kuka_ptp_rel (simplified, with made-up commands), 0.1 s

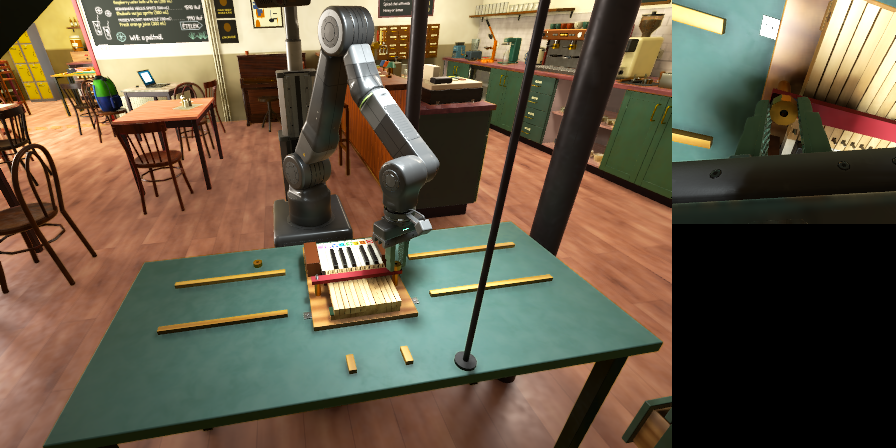R joints -31 34 96 0 50 -170, 475 171 826, 0 0 -100, 36 -93 0, 24. Torso joints 355. Base. Camera 1131 -67 1323, -86 12 -49, 16 99 -3

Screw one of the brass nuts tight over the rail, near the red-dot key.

PTP_REL {A1 0.00, A2 0.00, A3 0.00, A4 0.01, A5 -0.01, A6 7.49}
GRIP(17.8)
